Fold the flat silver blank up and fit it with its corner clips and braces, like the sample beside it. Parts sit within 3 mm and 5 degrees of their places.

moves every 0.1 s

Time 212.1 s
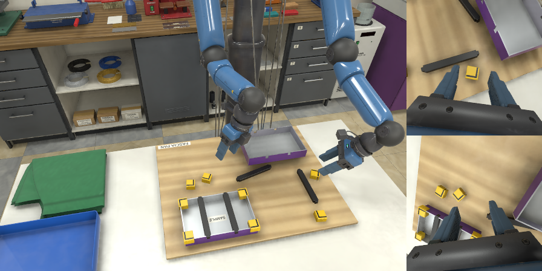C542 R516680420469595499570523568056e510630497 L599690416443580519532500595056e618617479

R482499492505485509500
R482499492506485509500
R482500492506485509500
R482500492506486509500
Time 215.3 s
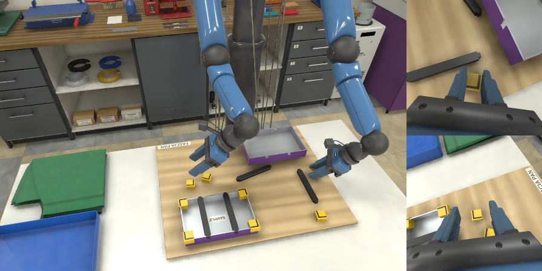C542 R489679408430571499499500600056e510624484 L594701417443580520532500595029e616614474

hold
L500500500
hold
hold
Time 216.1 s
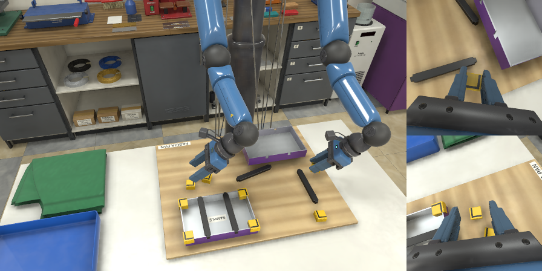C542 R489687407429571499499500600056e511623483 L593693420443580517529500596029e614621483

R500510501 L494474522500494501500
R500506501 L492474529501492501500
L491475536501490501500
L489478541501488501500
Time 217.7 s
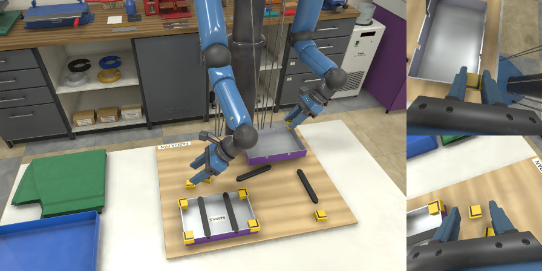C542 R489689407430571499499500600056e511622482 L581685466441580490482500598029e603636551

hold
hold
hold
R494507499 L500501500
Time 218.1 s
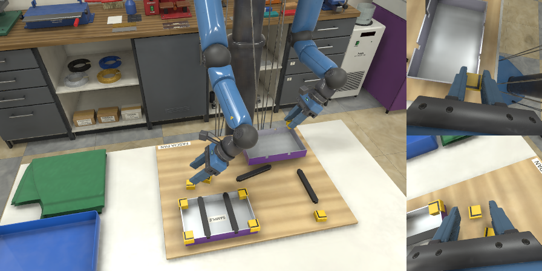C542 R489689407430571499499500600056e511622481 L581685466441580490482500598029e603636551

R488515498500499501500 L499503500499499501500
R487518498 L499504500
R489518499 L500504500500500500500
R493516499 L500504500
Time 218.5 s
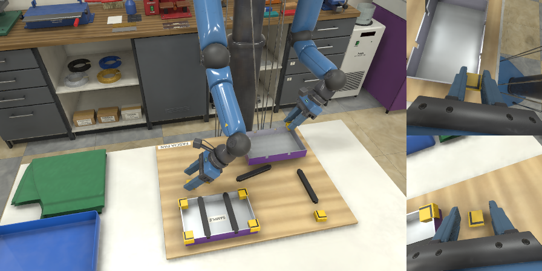C542 R483697407429570499498500600056e510620478 L581687466440580489482500598029e603636551

R498514500500500500460 L500505500
R500508500500500500460 L500506500
R501504500500500500460 L500507500
L500506500
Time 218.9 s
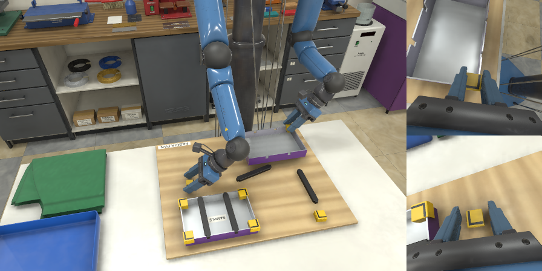C542 R483701407429570499498500600045e511616473 L581690466440580489482500598029e603636551

R500500500500500500460 L500504500
R500499500500500500462
hold
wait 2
R500500500
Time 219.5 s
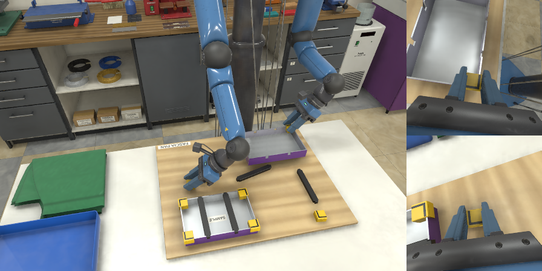C542 R483701407429570499498500600029e511616473 L581690466440580489482500598029e603636551

hold
hold
R500492500499501499500 L500501501500500500516
R502484501498503499500
R504485506496507497500
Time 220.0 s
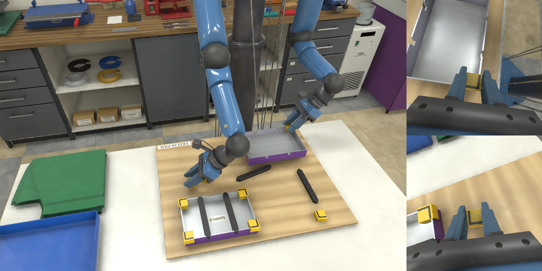C542 R484698407430571499500502600029e510619477 L581690466440580489482500598030e603636551

R507489508494511495500
R508493509493514494500 L500499500
R509495509492515494500 L500497500
R509497510492515494500 L500490499
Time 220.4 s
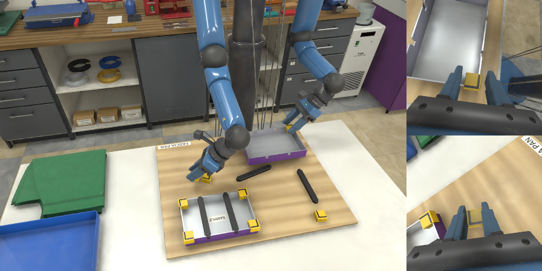C542 R488694411437578505523513596029e509623482 L581690466440580489482500598045e603636551

R509497510492515494500 L500483496499500499500
R509497510493516494500 L501481483497501496500
R510496510493516494500 L503483468496502494511
R510497510493516494500 L503489456494503492500
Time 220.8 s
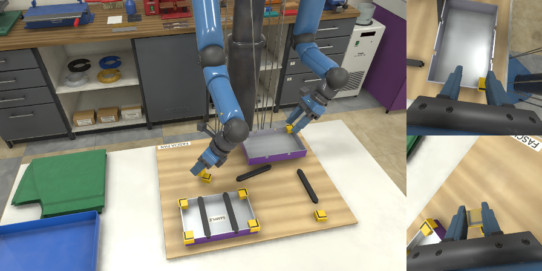C542 R492692416447584509547520586029e508625486 L582682456446583486484506599045e605637545

R509498509494516495500 L504495449493503490500
R509497509494517495500 L504498447492503489500
R510497510494517494500 L504499447492503489500
R510497510495516494500 L504501447492503489500
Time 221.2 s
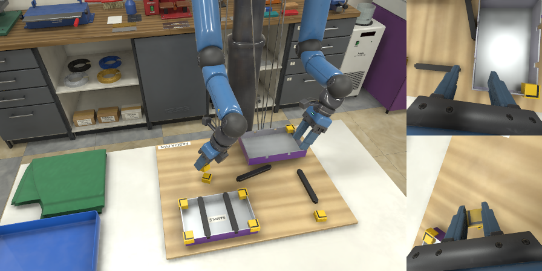C542 R496691420457589514569523569029e506627490 L584682432459589479491519598056e606638527

R510497510495516494500 L504502447492503489500
R510497510495517494500 L504503448492503489500
R511497510496517494500 L505504449492503490500
R511497510497517494500 L504506456493503491500
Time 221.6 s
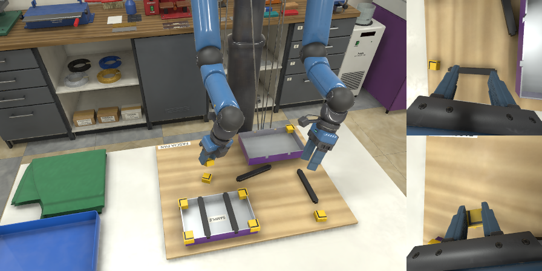C542 R501690424470594517586520547029e505629493 L586684409472591470500531595056e605634508

R510497510496517495500 L503506466494505492500
R510497510497517495500 L502504482491521488500
R511497510497517494500 L502501496487538483500
R511496511497518494500 L501499501486545481500
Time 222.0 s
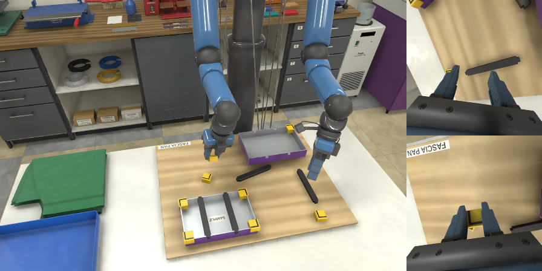C542 R505689428481596518596515525029e504631496 L586685402478592466535540585056e604632502

R511496511498518494500 L501499501487547480500
R511497510499517494500 L501500500487548479500
R511497509499517494500 L501501500488547479500
R511497509500517494500 L501501500489547478500
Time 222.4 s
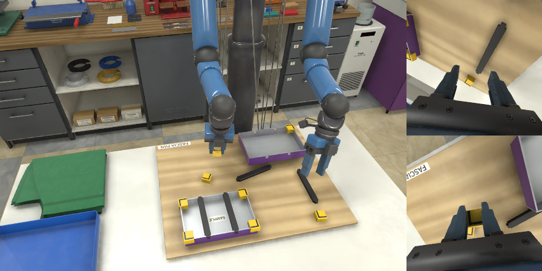C542 R511687433496598519600505494029e502633501 L587685402482591463594527520056e604632503

R511497510500517494500 L500500500489547478500
R512496510500517494500 L500499500489547478500
R512496511501517494500 L501499500489548478500
R512497511501517493500 L500499500490548477500
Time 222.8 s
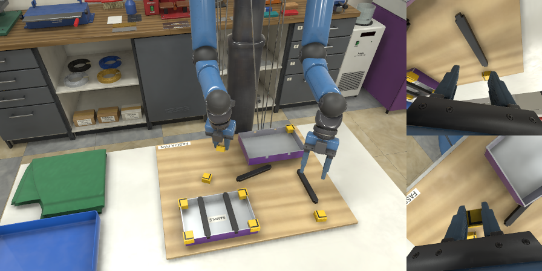C542 R516685438510598519595496468029e501634505 L587685402485591460586492449056e603633505

R512497511502517493500 L500499500490547477500
R512497510503517493500 L501500499491547477500
R512496510503517493500 L501500499491547476500
R512497511503517493500 L500500500491547475500
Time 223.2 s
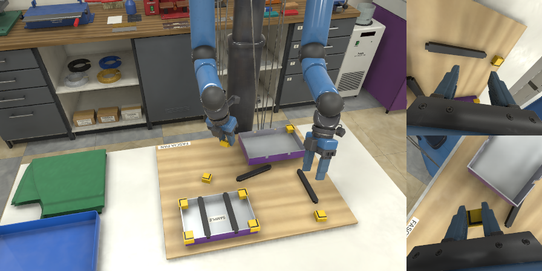C542 R521684442526595518582488444029e500635510 L587685402488590458523461411056e603633506

R512496511504517493500 L500500500492546475500
R512496511505516493500 L501499500493546475500
R512496510505516493500 L501499500493547475500
R512497511505516493500 L500500500493547475500
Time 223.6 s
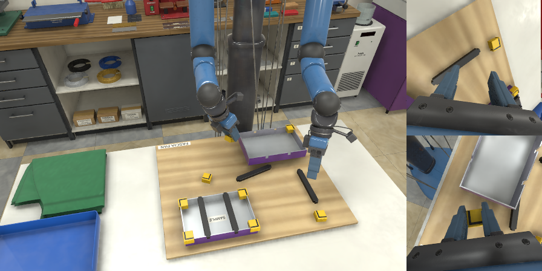C542 R527682447540590516564485424029e499637516 L587685402491589455445458428056e602633507

R513497511506515492500 L500499498493544476500
R513496511507515492500 L501499494494529482500
R512496511507515492500 L502501489494514488500
R512497512508515492500 L502501483492509490500
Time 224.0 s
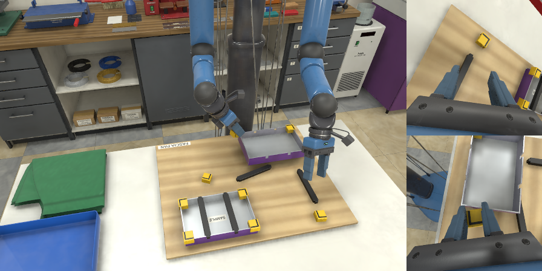C542 R532681452554583514543488410029e498637522 L588685398496586449414471459056e602633507

R513497512509514492500 L502501480491509489500
R513497511509513491500 L502501479490509488500
R513498511509513491500 L502501479490509488500
R510502509508510493500 L502501479490510488500
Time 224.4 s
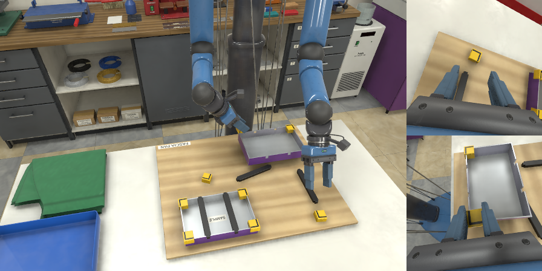C542 R538680457567573513523497403029e498638528 L589686388502578437404483476056e601632504

R507508507505507496500 L501501479490510488500
R504511504503503498500 L501502480491509488500
R501511502501501499500 L501502481492509489500
R500506500 L501506488494506492500
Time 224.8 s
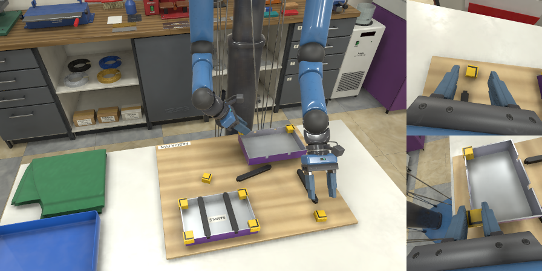C542 R539685458570571513518500402029e498638530 L589687380506569428400498491056e600631500

R500502500 L501509494497503496500
L500506498
hold
hold
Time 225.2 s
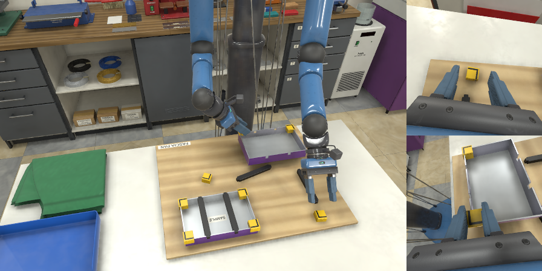C542 R539685458570571513518500402029e498638531 L589689379506567426400500492056e599630498

hold
hold
R500501499 L500507494499500500500
R499503499 L500514488
R499504499 L501516487500501500500
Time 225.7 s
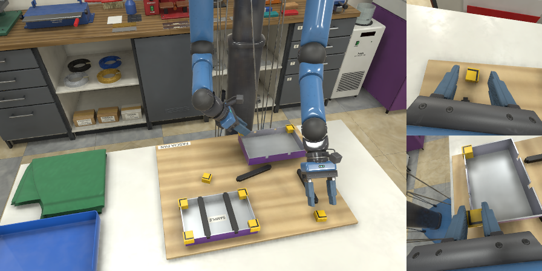C542 R539686458570571513518500402029e498638530 L589692376506567426400500492056e599628495

R500504499 L501517490
R500504500 L500516494
R500505501 L500513498499500500460
R500506501 L500508500499500500460
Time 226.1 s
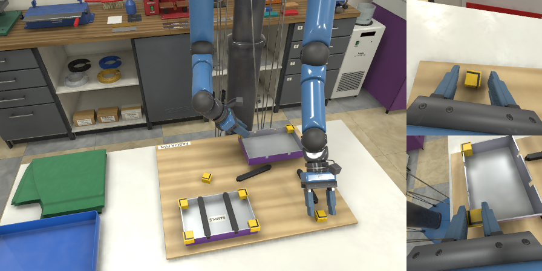C542 R539688458570571513518500402029e498638530 L590700373505567426400500493056e598624487

R500507500 L500503501500500500460
R500506500
R500505500 L500501500500500500460
L500500500500500500471
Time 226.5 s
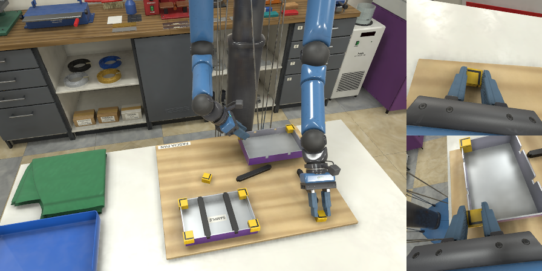C542 R539690458570571513518500402029e498638530 L589700373505566425400500493029e598624486

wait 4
R500500500500500500516
hold
hold
hold
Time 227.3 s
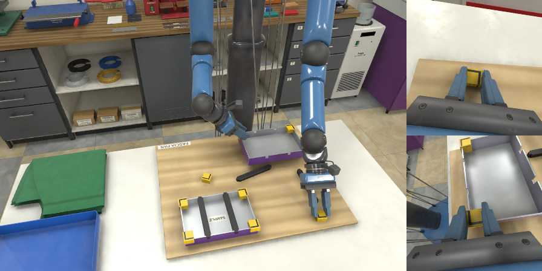C542 R539690458570570513518500402030e498638529 L589700373505567426400500493029e598624487

hold
hold
L499496501
L498488503
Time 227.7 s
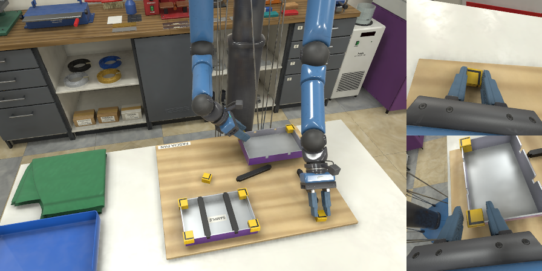C542 R539691458570571513518500402045e498638530 L589700373505567426400500493029e598624487

R500499500 L490483511
L479484524500499500500
R500494500 L471486533500498500500
R499485500 L468487536500497500500
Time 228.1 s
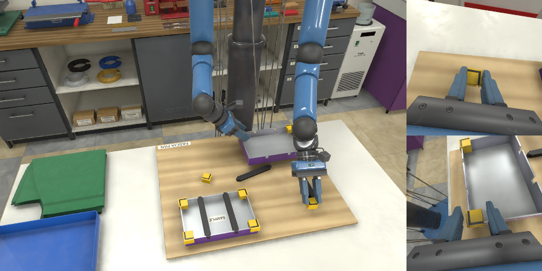C542 R539690458570571513518500402045e498638529 L581693383506567426400500492029e597631500

R492483493500502501511 L467488537
R481487481500506501500 L466489537500498500500
R471493470500510501500 L466490537500498500500
R465499464500512501500 L467490537500498500500
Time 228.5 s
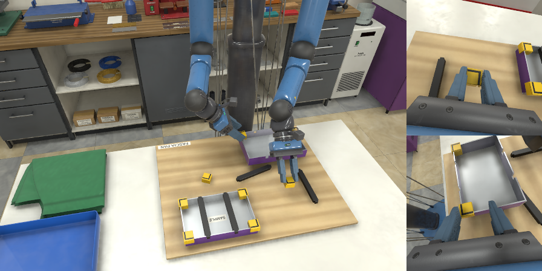C542 R532684450570571507510500400056e498638526 L566688399509567426401500488029e596635514

R462503462500513501500 L467490537501498500500
R461503462500513502500 L466490537501498500500
R461502462500513502500 L465490537500497500500
R461502462500513502500 L466490537
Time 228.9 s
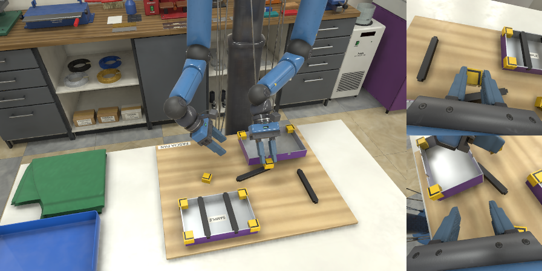C542 R515685433569573493490501401056e494636514 L551683416512567427401500484029e595636521

R462503462500513502500 L471493532500498500500
R463504463500513502500 L478500524
R471506470500510502500 L486507514
R483509483500506501500 L495511505
